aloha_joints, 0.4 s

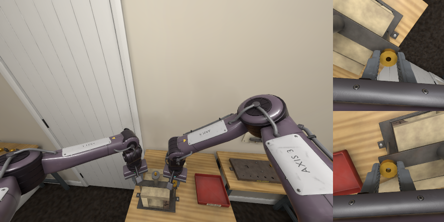R joints 108 13 -136 100 -47 10 -166, 454 -83 186, 0 0 -100, 35 94 0, 28. L joints 82 28 -99 88 -77 -7 166, 491 110 190, 0 0 -100, -28 96 0, 28. Torso joints 901. Base. Camera 149 -9 816, 86 -9 -51, -10 -99 0
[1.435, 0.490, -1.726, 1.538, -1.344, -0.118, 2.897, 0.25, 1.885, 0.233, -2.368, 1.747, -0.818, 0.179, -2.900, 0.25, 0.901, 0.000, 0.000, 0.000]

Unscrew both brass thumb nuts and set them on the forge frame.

[1.503, 0.464, -1.773, 1.554, -1.334, -0.061, 2.906, 0.13, 1.889, 0.237, -2.366, 1.750, -0.820, 0.182, -2.897, 0.13, 0.899, 0.000, 0.000, 0.000]
